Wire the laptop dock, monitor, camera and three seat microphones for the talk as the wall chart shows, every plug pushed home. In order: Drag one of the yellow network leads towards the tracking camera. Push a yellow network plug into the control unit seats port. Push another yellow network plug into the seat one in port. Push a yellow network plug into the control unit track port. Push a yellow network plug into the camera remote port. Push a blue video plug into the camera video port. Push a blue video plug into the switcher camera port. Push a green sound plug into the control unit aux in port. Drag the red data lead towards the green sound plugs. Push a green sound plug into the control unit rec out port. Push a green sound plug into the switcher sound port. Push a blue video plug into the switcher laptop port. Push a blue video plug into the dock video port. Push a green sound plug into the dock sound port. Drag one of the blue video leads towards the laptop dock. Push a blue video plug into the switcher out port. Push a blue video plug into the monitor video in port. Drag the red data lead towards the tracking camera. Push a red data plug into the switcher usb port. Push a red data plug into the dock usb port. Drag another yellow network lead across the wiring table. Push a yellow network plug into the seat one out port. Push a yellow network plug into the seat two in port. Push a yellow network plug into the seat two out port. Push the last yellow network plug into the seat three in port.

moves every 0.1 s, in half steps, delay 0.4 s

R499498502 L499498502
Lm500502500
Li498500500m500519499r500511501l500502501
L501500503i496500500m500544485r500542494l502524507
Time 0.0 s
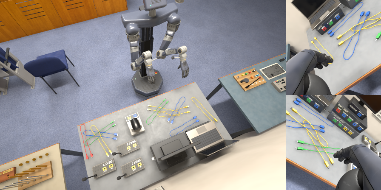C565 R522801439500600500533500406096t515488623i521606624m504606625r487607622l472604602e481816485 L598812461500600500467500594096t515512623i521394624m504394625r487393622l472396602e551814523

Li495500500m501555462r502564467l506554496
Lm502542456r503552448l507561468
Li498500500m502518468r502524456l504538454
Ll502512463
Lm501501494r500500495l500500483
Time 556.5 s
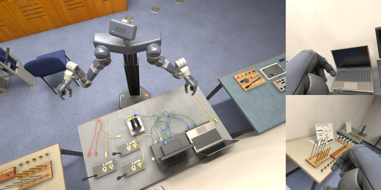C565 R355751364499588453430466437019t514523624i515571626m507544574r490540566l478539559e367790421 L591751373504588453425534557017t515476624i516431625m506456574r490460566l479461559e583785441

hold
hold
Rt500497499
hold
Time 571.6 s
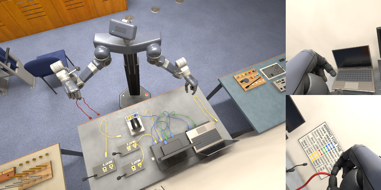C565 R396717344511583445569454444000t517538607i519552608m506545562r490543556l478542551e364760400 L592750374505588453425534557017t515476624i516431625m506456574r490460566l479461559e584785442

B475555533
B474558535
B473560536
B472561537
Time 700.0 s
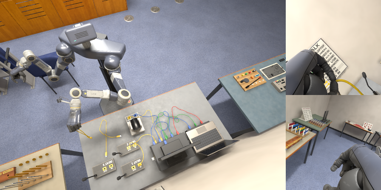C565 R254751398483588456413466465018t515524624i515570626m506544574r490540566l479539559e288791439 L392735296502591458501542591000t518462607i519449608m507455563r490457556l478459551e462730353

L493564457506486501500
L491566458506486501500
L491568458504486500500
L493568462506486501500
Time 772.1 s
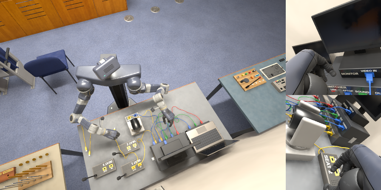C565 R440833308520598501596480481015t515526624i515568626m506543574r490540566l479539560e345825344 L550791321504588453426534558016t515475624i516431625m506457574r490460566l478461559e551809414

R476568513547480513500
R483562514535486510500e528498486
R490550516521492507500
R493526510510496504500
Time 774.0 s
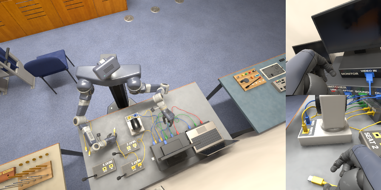C565 R429856313498578562600500503015t515526624i515568626m506543574r490540566l479539560e356824338 L550791321504588453426534558016t515475624i516431625m506457574r490460566l478461559e551809414

R497520517
R499510510
hold
hold
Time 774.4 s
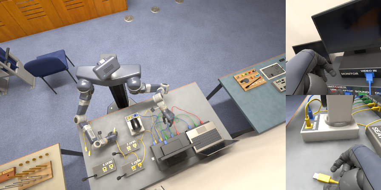C565 R428863320498579561600500503015t515526624i515568626m506543574r490540566l479539560e354830343 L550791321504588453426534558016t515475624i516431625m506457574r490460566l478461559e551809414

Rt500503500i500495500
Rt500504500
Rt500504500i501494500
Rt500504500i501494500
Ri501494500
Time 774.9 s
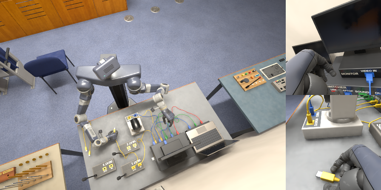C565 R428866322499579561600500502015t515526624i515568626m506543574r490540566l479539560e353832345 L550791321504588453426534558016t515475624i516431625m506457574r490460566l478461559e551809414

Rt499503500i500494500
Rt500499500i500498499
Rt500507498i501492497m500500499r500500499l500500499
Rt502515495i503485494m500500497r500500497l501500497
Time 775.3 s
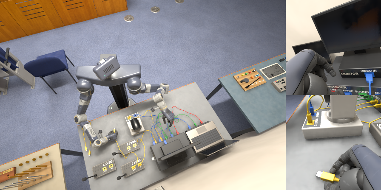C565 R428866322499579561600500502007t515531624i516561626m506543574r490540566l479539560e353832345 L550791321504588453426534558016t515475624i516431625m506457574r490460566l478461559e551809414

Rt502521493i503481493
Rm500500497r500500497l501501497
Ri503481492m500500497r500500497l501501497
Rm500500497
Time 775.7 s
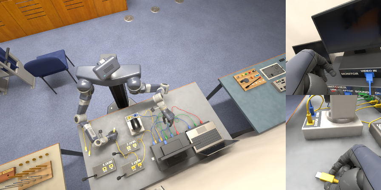C565 R428866322499579561600500502006t515530624i516558625m506543574r490540566l478539560e353832345 L550791321504588453426534558016t515475624i516431625m506457574r490460566l478461559e551809414

Rm500500497r500500497l500500498
Rm500500497r500501497l500500498
R499496501
R499472501i503482492m500500497r500501498l500501498
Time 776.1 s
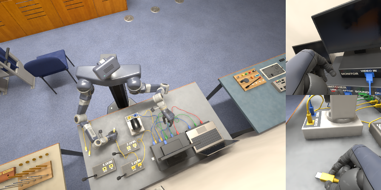C565 R428866322499579561600500502003t515532624i516557625m506544570r490540562l479540556e353832345 L550791321504588453426534558016t515475624i516431625m506457574r490460566l478461559e551809414

R500444500e494478483
R504414493e497464472
R511394486m500501498r500501498l500501499e506454460
R521388476e520444452
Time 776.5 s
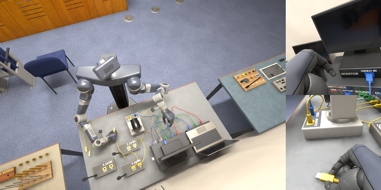C565 R428866322499579561600500502004t515532624i516557625m506544567r490541559l479540553e353831345 L550791321504588453426534558016t515475624i516431625m506457574r490460566l478461559e551809414

R531388466499498499500e533434448
R544394456487496499500t503520493r499501499e543424446
R553402454470496498500
R557418452455494497500
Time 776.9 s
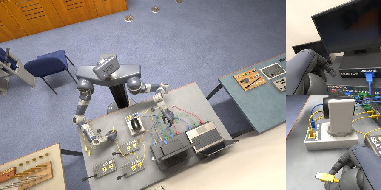C565 R431846319499579561600500502004t515532624i516557625m507544564r490542557l478541552e354821337 L550791321504588453426534558016t515475624i516431625m506457574r490460566l478461559e551809414

R557432455446490497500
R555448459443490494500
R554460464442490493500e523452486
R550470468442490493500
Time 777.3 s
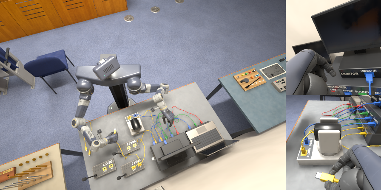C565 R439826310498585552600500505004t515532624i516557625m507545563r490542556l478542551e361809329 L550791321504588453426534558016t515475624i516431625m506457574r490460566l478461559e551809414

R547476471442488490500
R545484475443488488500
R544488476443490488500
R543492478442490487500
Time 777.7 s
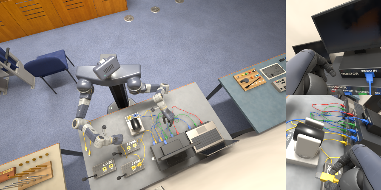C565 R452815299498599513599500512004t515532624i516557625m507545563r490543556l478542551e368796324 L550791321504588453426534558016t515475624i516431625m506457574r490460566l478461559e551809414

R544496479444488486500e494514503
R543502483445486484500e491524506
R541510485446486483500e491536508
R545530492453484484500e500546511
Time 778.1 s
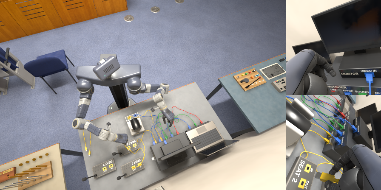C565 R463811291506596471598500520004t515532624i516557625m507545563r490543556l478542551e370794323 L550791321504588453426534558016t515475624i516431625m506457574r490460566l478461559e551809414

R548552500465482487500e507550513
R531580517482486493500
R507604530
R493612530499500499500
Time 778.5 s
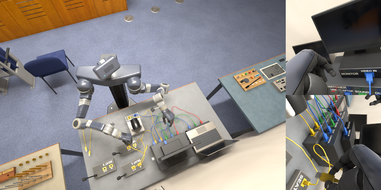C565 R473811285520574436595500530004t515532624i516557625m507545563r490543556l478542551e369799324 L550791321504588453426534558016t515475624i516431625m506457574r490460566l478461559e551809414

R489606523
R491584514
R494560506
R497530503
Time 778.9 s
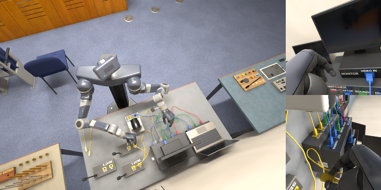C565 R481827287530562427592500539004t515532624i516557625m507545563r490543556l478542551e369812329 L550791321504588453426534558016t515475624i516431625m506457574r490460566l478461559e551809414

R497508503
hold
hold
hold
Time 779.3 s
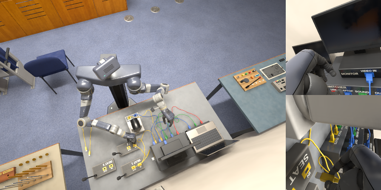C565 R479846290530561427592500538004t515532624i516557625m507545563r490543556l478542551e367823335 L550791321504588453426534558016t515475624i516431625m506457574r490460566l478461559e551809414

R499498501
R501502501
R503508503
R503512503
R503510503499502499500
R501508501
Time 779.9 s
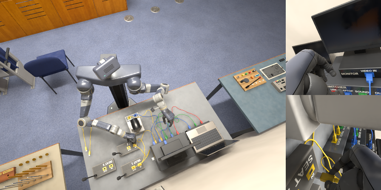C565 R479847290530562427592500538004t515532624i516557625m507545563r490543556l478542551e366824335 L550791321504588453426534558016t515475624i516431625m506457574r490460566l478461559e551809414

R500508503
R499508501
R499510501
R497508503
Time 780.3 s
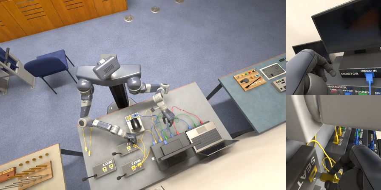C565 R480850290530561427593500538004t515532624i516557625m507545563r490543556l478542551e367825336 L550791321504588453426534558016t515475624i516431625m506457574r490460566l478461559e551809414

hold
hold
hold
hold
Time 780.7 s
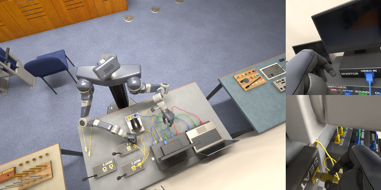C565 R481852290530561427593500537004t515532624i516557625m507545563r490543556l478542551e368826337 L550791321504588453426534558016t515475624i516431625m506457574r490460566l478461559e551809414

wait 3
R499504499
R497510497t504529488i505474488
R494514497t505532486i506471486
R493514499t505533485i506470485
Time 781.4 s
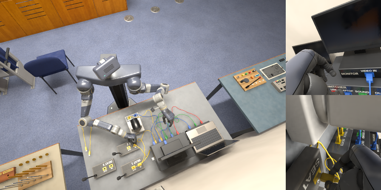C565 R481852291530561427593500538004t515532624i516557625m507545563r490543556l478542551e368826337 L550791321504588453426534558016t515475624i516431625m506457574r490460566l478461559e551809414

R493516499i506469484
R492520497t506531486
R492524494t506530486m500500499
R490526493
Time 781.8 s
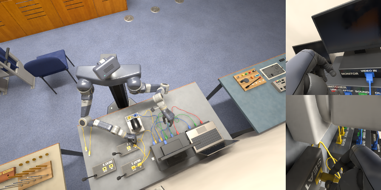C565 R480853290530561427593499538003t515533624i516558625m507545563r490543556l478542551e367827337 L550791322504588453426534558016t515475624i516431625m506457574r490460566l478461559e551809414

R489528494t505530487i507467483
R489528494
hold
hold
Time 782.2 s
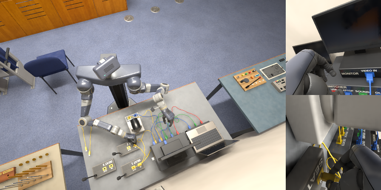C565 R480854290531560426592499538002t513535623i516559626m507545563r490543556l478542551e367827338 L550791322504588453426534557016t515475624i516431625m506457574r490460566l478461559e551809414

R494512494
R497504497
R499498499e503490492
R499494501
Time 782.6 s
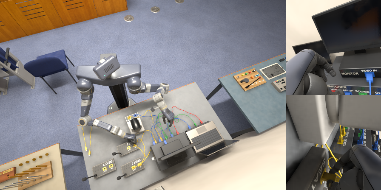C565 R480855290531560426592498538002t513535623i516559626m507545562r490543556l478542551e366828338 L550791322504588453426534557016t515475624i516431625m506457574r490460566l478461559e551809413

hold
hold
R497496500
hold
